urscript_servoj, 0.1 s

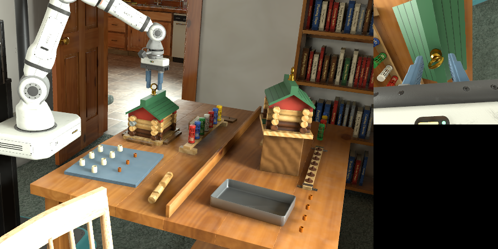R joints -28 14 105 0 61 -48, 483 221 217, 0 0 -100, -97 25 0, 43. Torso joints 417. Base. Camera 1019 -1492 654, -21 93 -32, 97 24 6
servoj([-0.4821, 0.2495, 1.8335, -0.0017, 1.0575, -0.8397])
rq_move(154)
set_torso([0.417])
set_base([0.000, 0.000, 0.0000])

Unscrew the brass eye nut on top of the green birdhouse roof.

servoj([-0.4841, 0.2500, 1.8330, -0.0019, 1.0587, -0.3228])
set_base([0.000, 0.000, 0.0001])
